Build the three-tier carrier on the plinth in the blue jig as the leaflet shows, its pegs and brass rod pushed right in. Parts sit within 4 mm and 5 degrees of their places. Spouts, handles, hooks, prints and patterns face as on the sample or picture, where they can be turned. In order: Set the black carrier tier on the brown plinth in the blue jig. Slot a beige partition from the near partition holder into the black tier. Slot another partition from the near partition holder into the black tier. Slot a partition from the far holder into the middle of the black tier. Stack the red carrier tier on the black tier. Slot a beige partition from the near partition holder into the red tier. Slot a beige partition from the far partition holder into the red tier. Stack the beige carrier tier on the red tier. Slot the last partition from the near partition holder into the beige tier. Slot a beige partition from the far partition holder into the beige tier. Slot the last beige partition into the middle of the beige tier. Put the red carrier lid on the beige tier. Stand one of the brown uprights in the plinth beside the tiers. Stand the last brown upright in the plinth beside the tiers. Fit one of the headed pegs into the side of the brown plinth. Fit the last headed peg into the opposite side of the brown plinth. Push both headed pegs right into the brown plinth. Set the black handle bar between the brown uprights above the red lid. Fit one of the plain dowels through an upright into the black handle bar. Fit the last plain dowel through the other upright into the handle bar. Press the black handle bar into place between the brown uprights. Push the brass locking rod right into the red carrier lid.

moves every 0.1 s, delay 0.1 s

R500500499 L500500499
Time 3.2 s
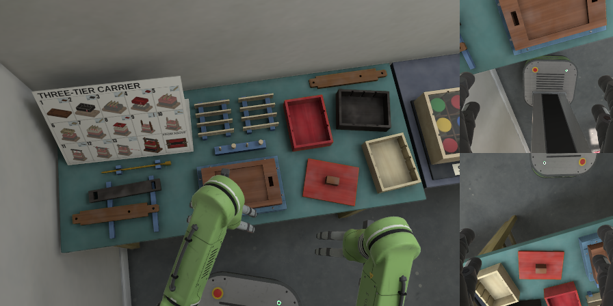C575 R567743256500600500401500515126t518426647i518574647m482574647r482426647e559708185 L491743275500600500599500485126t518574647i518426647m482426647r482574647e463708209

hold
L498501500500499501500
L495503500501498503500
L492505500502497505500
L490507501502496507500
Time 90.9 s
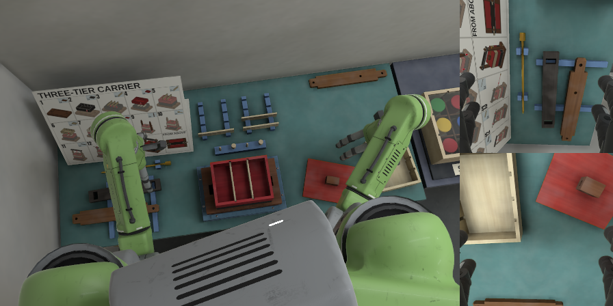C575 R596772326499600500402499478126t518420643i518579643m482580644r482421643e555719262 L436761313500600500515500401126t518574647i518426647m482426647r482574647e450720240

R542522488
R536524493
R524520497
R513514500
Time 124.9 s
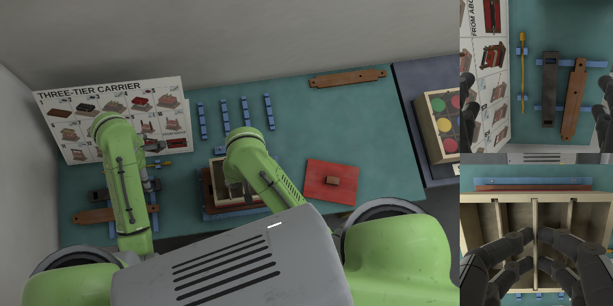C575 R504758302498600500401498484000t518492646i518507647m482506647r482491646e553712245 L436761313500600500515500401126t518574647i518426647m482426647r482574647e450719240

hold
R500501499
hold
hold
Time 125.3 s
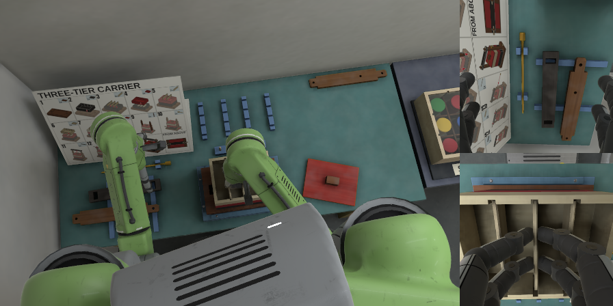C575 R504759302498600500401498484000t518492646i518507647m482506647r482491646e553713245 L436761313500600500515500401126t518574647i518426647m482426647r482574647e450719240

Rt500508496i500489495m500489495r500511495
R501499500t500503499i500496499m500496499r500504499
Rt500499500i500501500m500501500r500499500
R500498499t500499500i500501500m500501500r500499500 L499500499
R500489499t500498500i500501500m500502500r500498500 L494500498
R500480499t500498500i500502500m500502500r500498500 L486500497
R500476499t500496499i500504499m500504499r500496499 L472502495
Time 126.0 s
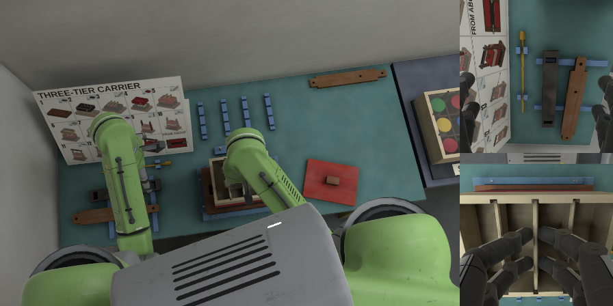C575 R504757302498600500401498484004t518490647i518509647m482509647r482489646e553712245 L435761312500600500515500401126t518574647i518426647m482426647r482574647e450719240

R500477499t500497500i500505500m500505500r500498500 L460503493
R500486499i500504500m500504500 L451503491
R500495499i500502500 L448504490
L450504491500499501500
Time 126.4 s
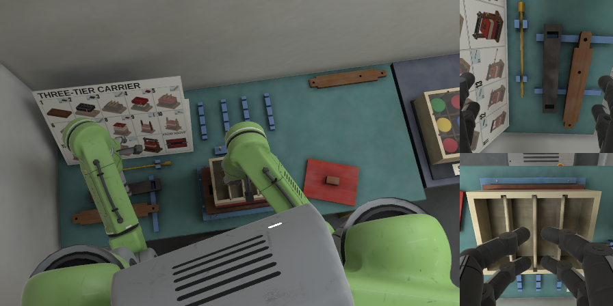C575 R504749302498600500401498484012t518486647i518514647m482513647r482486646e552707246 L419763310501600500515500401126t518574647i518426647m482426647r482574647e448720242

L454503492
L467501494
L480500495
L491500497
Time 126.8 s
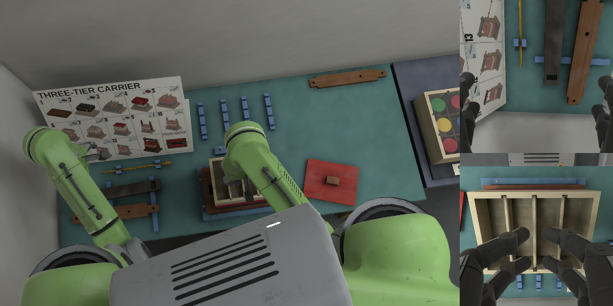C575 R504748302498600500401498484012t518486647i518514647m482514647r482486646e552707246 L400764307501600500516500401126t518574647i518426647m482426647r482574647e443721246

hold
hold
hold
hold
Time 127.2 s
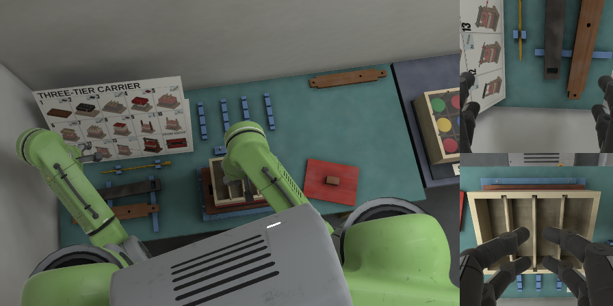C575 R504748302498600500401498484012t518486647i518514647m482514647r482486646e552707246 L398764306500600500516500401126t518574647i518426647m482426647r482574647e443721247

hold
B500494500
B500482500
B500467500
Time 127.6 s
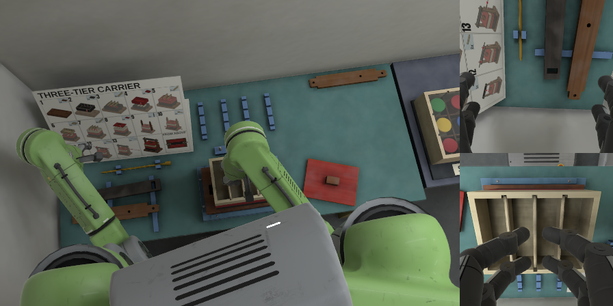C575 R504748302498600500401498484012t518486647i518514647m482514647r482486646e553707246 L398765306500600500516500401126t518574647i518426647m482426647r482574647e443721247

B500456499
B500449499
R506500500 B500447499
B500450500
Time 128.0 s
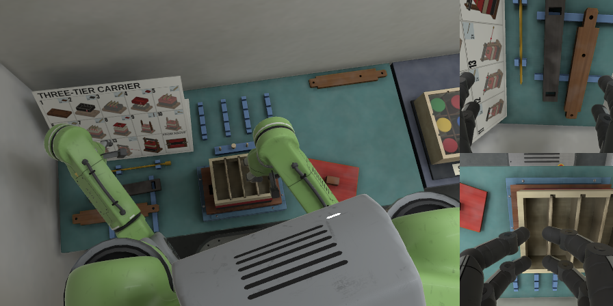C575 R521748305498600500401498484012t518486647i518514647m482514647r482486646e570707248 L416764309500600500515500401126t518574647i518426647m482426647r482574647e461721249

B500458500
B500471500
B500486500
hold
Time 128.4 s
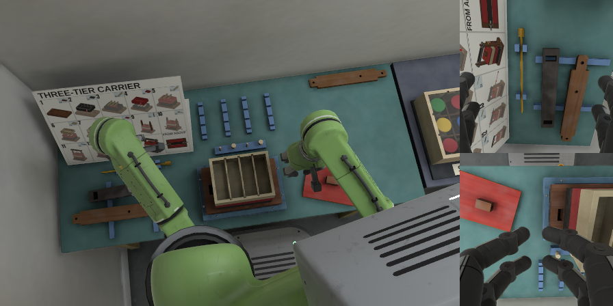C575 R542749308497600500401497484012t518486647i518514647m482514647r482486646e588707251 L436764312499600500515500401126t518574647i518426647m482426647r482574647e479721252

hold
hold
hold
hold
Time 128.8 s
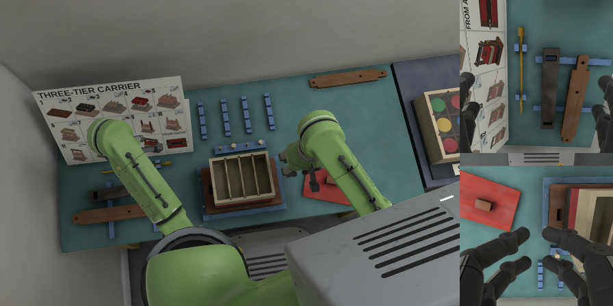C575 R539748308499600500401499484012t518486647i518514647m482514647r482486646e589707251 L434765312500600500515500401126t518574647i518426647m482426647r482574647e479721252

R507503500500497501500t500499500i500501500m500501500r500499500 B500500500
R508506499500493500500t500494500i500506500m500507500r500493500
R510511499500487500500t500488500i500512500m500512500r500488500
R513516499501481500500t500488500i500512500m500513500r500487500
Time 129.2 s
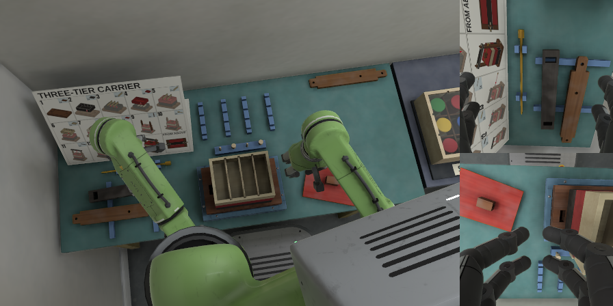C575 R542750308498600500402498479016t518484647i518516647m482516647r482485646e589708250 L435764312500600500515500401126t518574647i518426647m482426647r482574647e479721252

R517520499501477499500i500509500
R519522499501475499500
R521523499500474500500
R521522499500474500500
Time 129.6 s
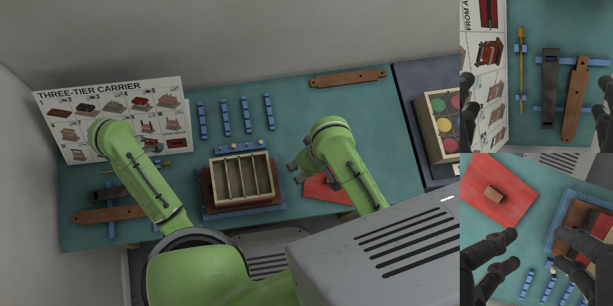C575 R548758308499600500414499449039t518472647i518528647m482528647r482472646e591715246 L434764312500600500515500401126t518574647i518426647m482426647r482574647e479721252

R521522499501474500500
R520523499501475500500
R520523499501475499500
R520523500501474499500
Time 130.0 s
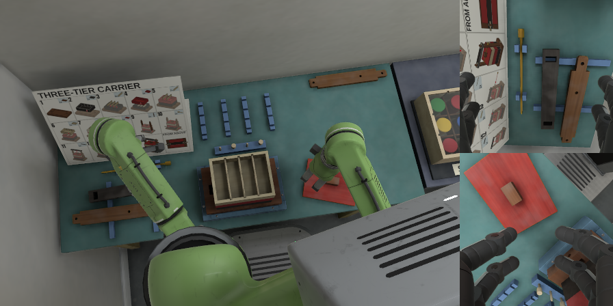C575 R557768308498600499439499421040t518472647i518528647m482528647r482472646e592721241 L434764312500600500515500401126t518574647i518426647m482426647r482574647e479721252

R520523500501474499500
R521524499501475500500
R522526499501483500500
R522526499500491500500
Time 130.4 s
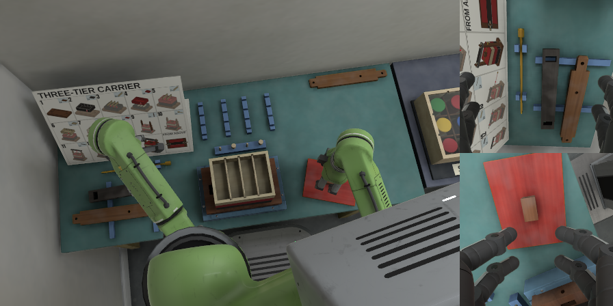C575 R566778308499600500473500404040t518472647i518528647m482528647r482472646e592725236 L434764312500600500515500401126t518574647i518426647m482426647r482574647e479721252

R517521499500496499500
R511513499
R505506499
R502502499501500500500
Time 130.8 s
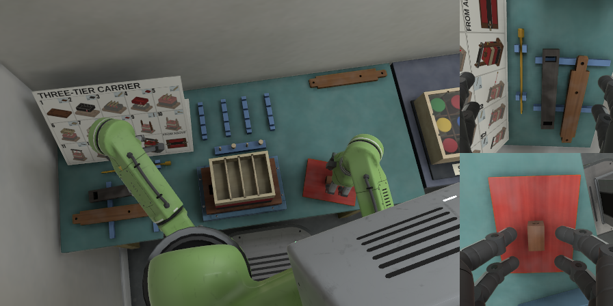C575 R573787308500600499481499402040t518472647i518528647m482528647r482472646e590727233 L434764312500600500515500401126t518574647i518426647m482426647r482574647e479721252

R501500499
hold
hold
hold
R498503500
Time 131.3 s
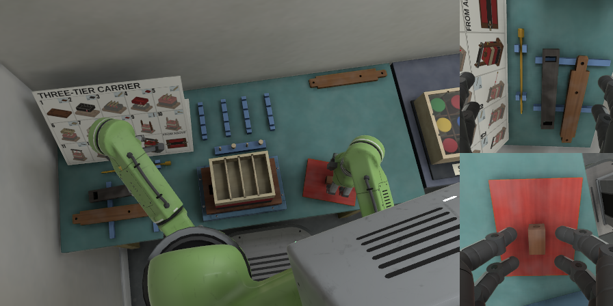C575 R574788308500600500481500402040t518472647i518528647m482528647r482472646e590727232 L434764312500600500515500401126t518574647i518426647m482426647r482574647e479721252

R497507500
R497512499
R499516499
R500514499
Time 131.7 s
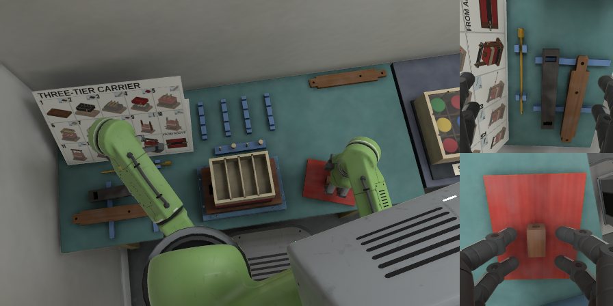C575 R572792308500600500481500402040t518472647i518528647m482528647r482472646e590727233 L434764312500600500515500401126t518574647i518426647m482426647r482574647e479721252

R500509499t500503500i500497500m500496500r500502500
R500505499t500509500i500491500m500491500r500508500
Rt500512500i500488500m500487500r500512500
Rt500512500i500488500m500487500r500512500
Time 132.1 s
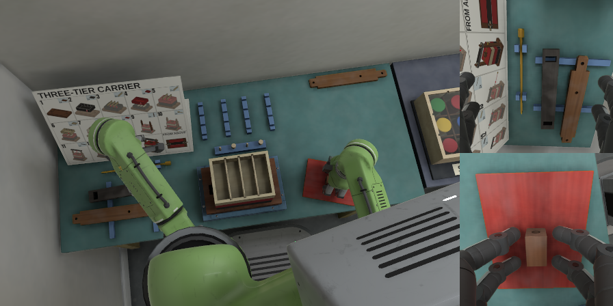C575 R572796308500600500481500402029t518478647i518523647m482523647r482476647e590728233 L434764312500600500515500401126t518574647i518426647m482426647r482574647e479721252

Rt500506500i500494500m500494500r500510500
Rt500499499i500499499m500499499r500502500
Rt500510496i500485494m500485494r500512495
Rt500519492i500473488m500473487r500524489
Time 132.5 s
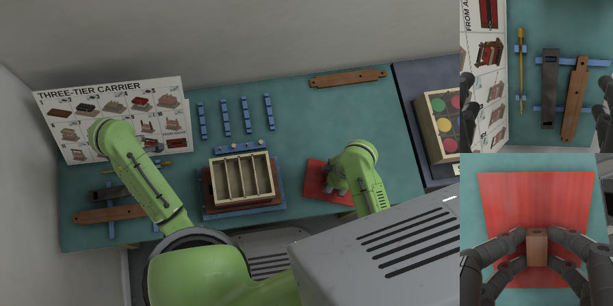C575 R572796308500600500481500402020t518483647i518518647m482518647r482483647e590728233 L434764312500600500515500401126t518574647i518426647m482426647r482574647e479721252

Rt500526488i500466482m500464481r500532482
Rr500532482
Rt500524488i500466482m500466481
hold
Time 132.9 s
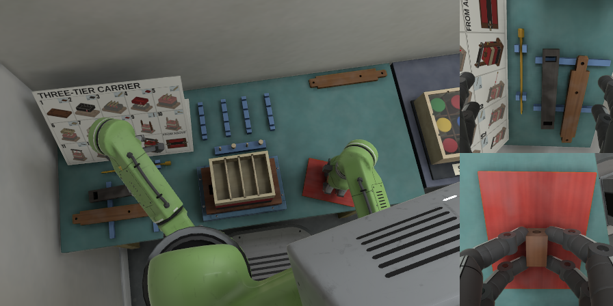C575 R572796308500600500481500402016t519485647i518517646m482515647r482484646e590728233 L434764312500600500515500401126t518574647i518426647m482426647r482574647e479721252

R501494500t500518492i500474488m500474488r500524489
R501486500t499517492i500475488m500476488r500523489
R500473499
R499462501
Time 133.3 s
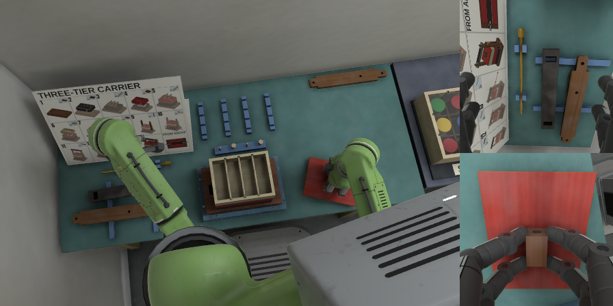C575 R572792308500600500481500402016t519485647i518517646m482516647r482484646e590728233 L434764312500600500515500401126t518574647i518426647m482426647r482574647e479721252

R495456506500499500500t500519491i500472486m500472486r500526487
R489455513499497500500t500522489i500469484m500469484r500529485e497498523
R484457519499495499500t500524488i500466482m500466482r500532483
R480459524500495499500
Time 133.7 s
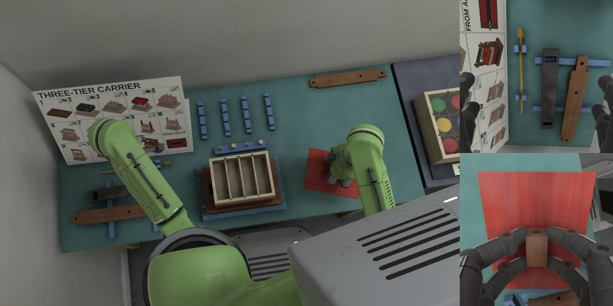C575 R569773311500600500484500401016t519485646i518517646m482516647r482484646e590726237 L434764312500600500515500401126t518574647i518426647m482426647r482574647e479721252

R478461525500495500500
R478461524500495501500r500532482
R474463520500494501500
R470465514500494500500
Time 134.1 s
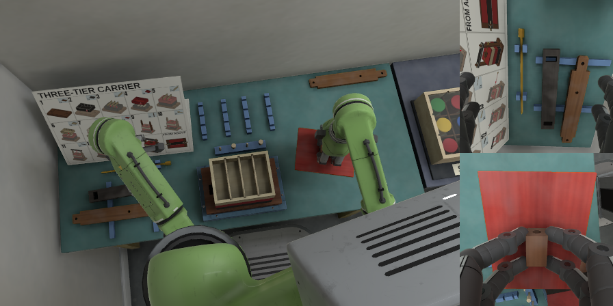C575 R560757322500600500491500400016t519485646i518517646m482515647r482484646e586720252 L434764312500600500515500401126t518574647i518426647m482426647r482574647e479721252

R463471505500494500500
R458478495500494500500
R455487486500494501500
R455494479500494501500
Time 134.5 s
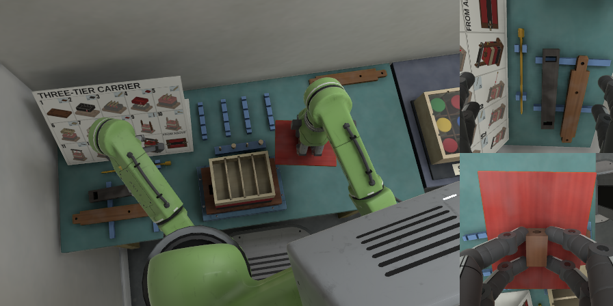C575 R543746323501600500501500400016t519485646i518517646m482515647r482484646e581711262 L434764312500600500515500401126t518574647i518426647m482426647r482574647e479721252

R456498476500494501500
R457499475500495501500
R456499475500495501500
R457500475500495501500
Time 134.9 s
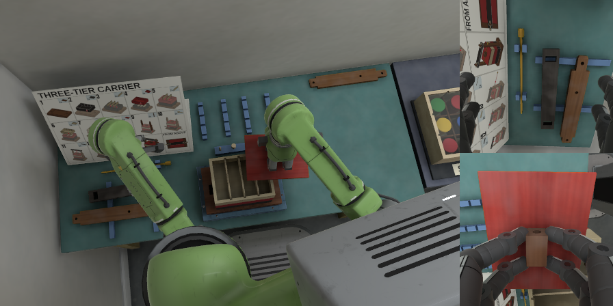C575 R523745313501600500509500400016t519485646i518517646m482515647r482484646e577708264 L434764312500600500515500401126t518574647i518426647m482426647r482574647e479721252

R459500477500495501500
R464500479500496501500
R474501484500497501500e489491501 Le500501500
R485502490
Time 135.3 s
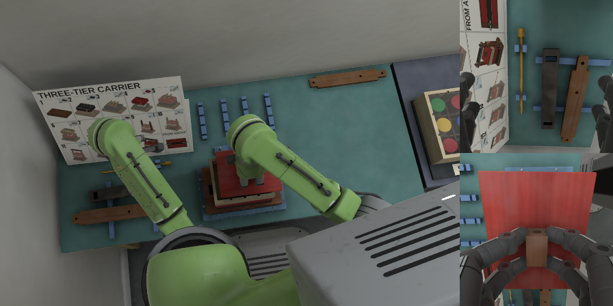C575 R506745304501600500516500401016t519485646i518517646m482515647r482484646e569707266 L434764312500600500515500401126t518574647i518426647m482426647r482574647e479721252

R495502496500499501500
R500501498
hold
hold
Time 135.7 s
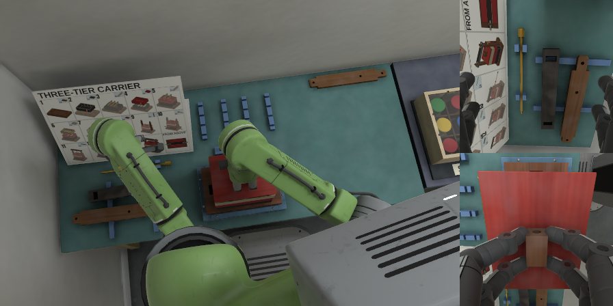C575 R504746303501600500517500401016t519485646i518517646m482515647r482484646e568705266 L434764312500600500515500401126t518574647i518426647m482426647r482574647e479721252

hold
hold
R502499500
hold
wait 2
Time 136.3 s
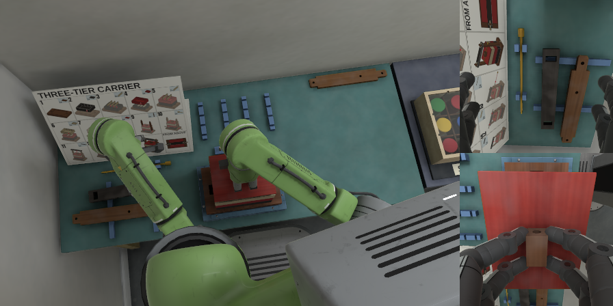C575 R504746303500600500517500401016t519485646i518517646m482515647r482484646e568705266 L434764312500600500515500401126t518574647i518426647m482426647r482574647e479721252

R501501499
R501504499499500500500
R501506499
R501507499
R501506499
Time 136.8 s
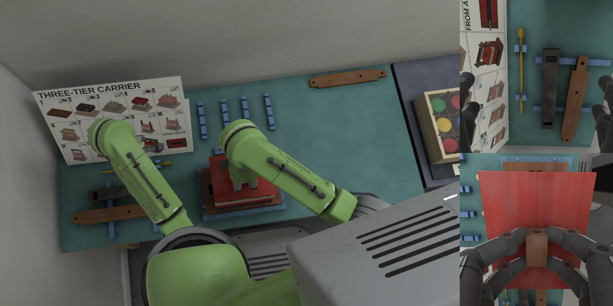C575 R504748303501600499517499401016t519485646i518517646m482515647r482484646e568706266 L434764312500600500515500401126t518574647i518426647m482426647r482574647e479721252

R501504499
R502502499
hold
hold
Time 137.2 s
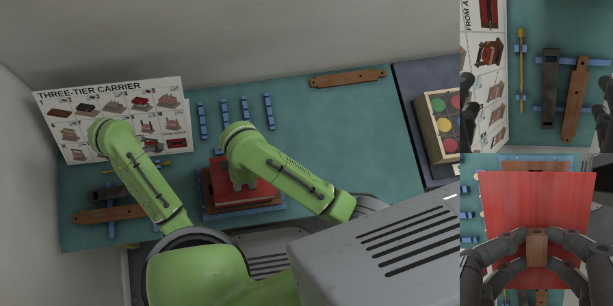C575 R504750303501600499517499401016t519485646i518517646m482515647r482484646e568707266 L434764312500600500515500401126t518574647i518426647m482426647r482574647e479721252

hold
R501499499500499500500t500512495i500481493m500482493r500517493
Rt500499500i500499500m500499500r500501500
Ri500501500m500501500r500499500
Rt500499500i500501500m500501500r500499500
Rt500499499i500501499m500501499r500499499
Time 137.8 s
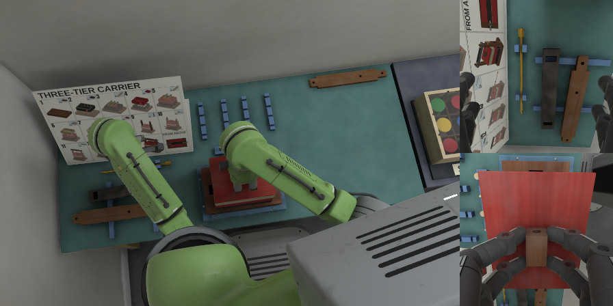C575 R504750303501600499518499402020t519483647i518519647m482517647r482482647e568707266 L434764312500600500515500401126t518574647i518426647m482426647r482574647e479721252

R501499499t500498500i500502500m500502500r500498500 L501498499
R501493499t500491500i500508500m500509500r500492500 L499495498
R503486500t500497500i500503500m500504500r500497500 L496490497
R510481506t500493500i500507500m500507500r500493500 L492480496
R519479514t500491500i500510500m500510500r500490500 L488472494
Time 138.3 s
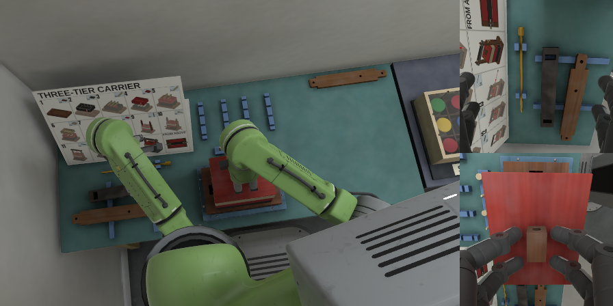C575 R504747303501600499518499402032t519477647i518524647m482523647r482476646e568705266 L433762312500600500516500401126t518574647i518426647m482426647r482574647e479720252

R530486524t500485500i500515500m500515500r500485500 L487469494
R538495530t500483500i500517500m500517500r500482500 L487470494
R541499533t500483500i500518500m500518500r500481500 L490478495
R542500534501501500500t500483500i500518500m500518500r500481500 L494485497
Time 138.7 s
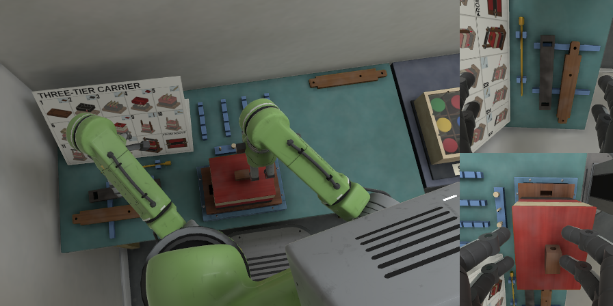C575 R515741312500600499518499402060t519462647i518538647m482537647r482463647e572702266 L427750309500600500515500401126t518574647i518426647m482426647r482574647e476713255

R542501533t500483500i500518499m500518499r500482500
R543501532t500485500i500517499m500517499r500483500
R544502530t500489499m500512499r500490499
R544503529t499493500 L501499499
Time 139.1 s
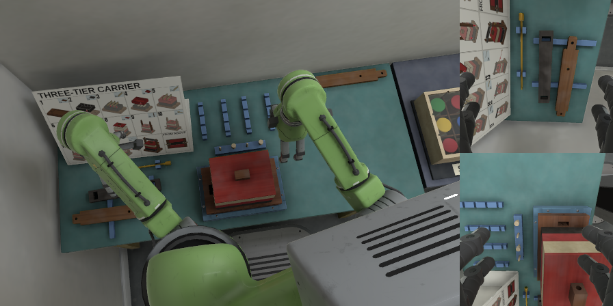C575 R533742327500600499517499401103t519440647i518560647m482559647r482440647e576704268 L426747309500600500515500401126t518574647i518426647m482426647r482574647e475710255

R545504527
R546505526t500499500r500499500
R547506526t500501500
R547506526
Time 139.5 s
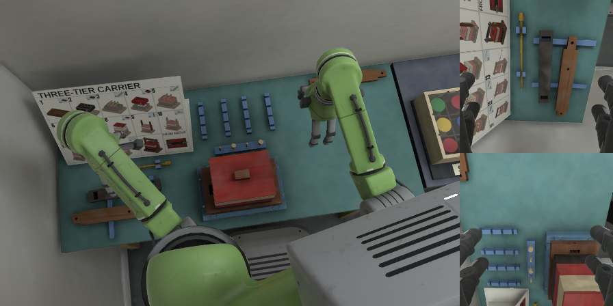C575 R552744339500600499517499401116t518434647i518565646m482565646r482435646e579706272 L426747309500600500515500401126t518574647i518426647m482426647r482574647e475710255

R546505525501501499500
R546505525
R547505525
R547506526
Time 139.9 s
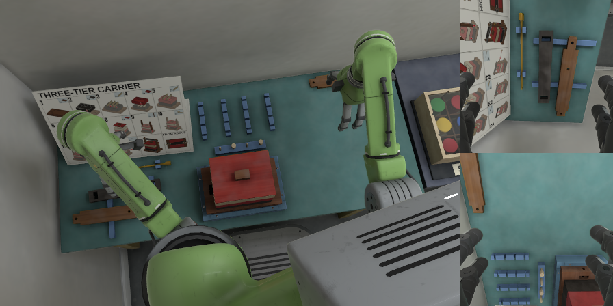C575 R572746350500600499516499401115t518435647i518565646m482565646r482434646e582709278 L426747309500600500515500401126t518574647i518426647m482426647r482574647e475710255

R546505526
R546505526
R546505526501501500500
R546505526
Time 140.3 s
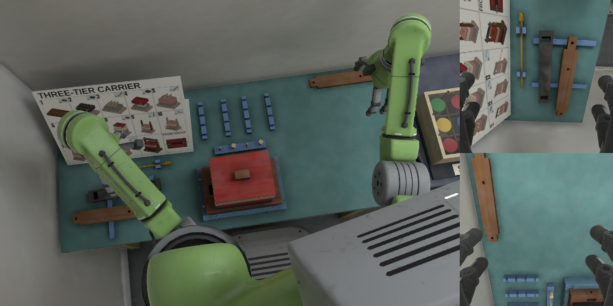C575 R592749362500600499516499401115t518435647i518565646m482565646r482434646e587710289 L426747309500600500515500401126t518574647i518426647m482426647r482574647e475710255

R546505525
R545505525
R543504524
R538504522
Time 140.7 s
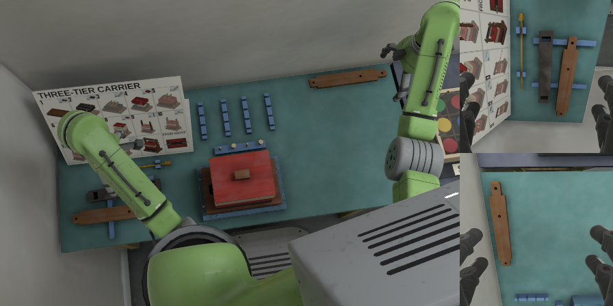C575 R612752373499600499515499401115t518435647i518565646m482565646r482434646e595709301 L426747309500600500515500401126t518574647i518426647m482426647r482574647e475710255

R527502516
R517501510
R507500504
hold
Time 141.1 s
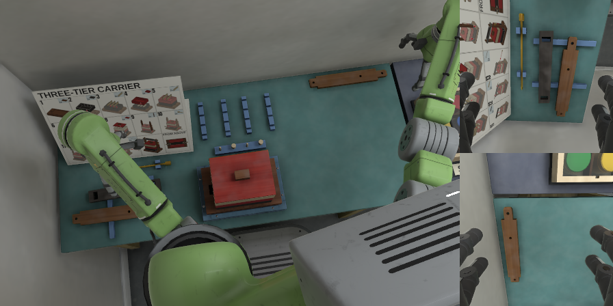C575 R625753380499600499515499401115t518435647i518565646m482565646r482434646e602706309 L426747309500600500515500401126t518574647i518426647m482426647r482574647e475710255

hold
hold
hold
hold
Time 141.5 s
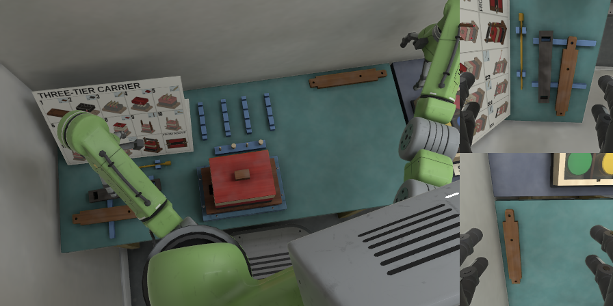C575 R625753380500600500515500401115t518435647i518565646m482565646r482434646e602706309 L426747309500600500515500401126t518574647i518426647m482426647r482574647e475710255

R499499499
hold
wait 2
R499501499 L500501499
R500506499e500507501 L500507499e500507501
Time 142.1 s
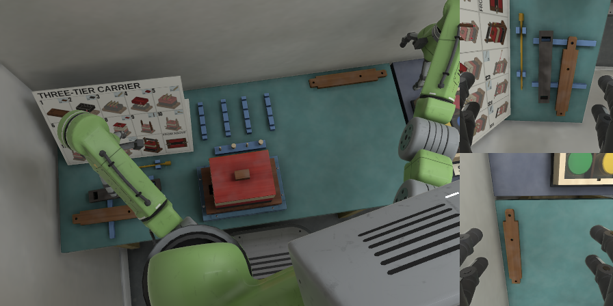C575 R625753380500600500515500401115t518435647i518565646m482565646r482434646e602706309 L426747309500600500515500401126t518574647i518426647m482426647r482574647e475710255

R500513499e500515501 L500514499e499515501
R500521499e500520501 L500521499e500521501
R500526499e500522500 L500526499e500525500
R500525499e500523500 L500525499e500525500
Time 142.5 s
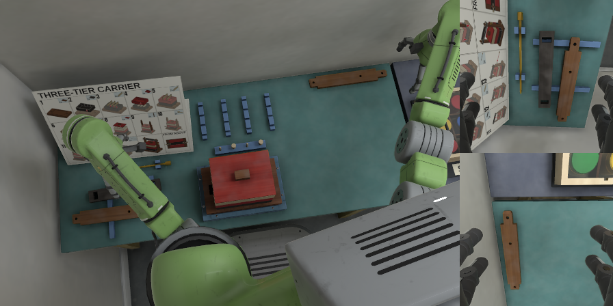C575 R625761381500600500515500401115t518435647i518565646m482565646r482434646e602712309 L426754309500600500515500401126t518574647i518426647m482426647r482574647e475716255

R500522499e500523501 L499522499e499523501
R500521499e500522501 L499521499e499522501
R500521499e500522501 L500521499e500522501
R500521499e500522501 L500521499e500522501
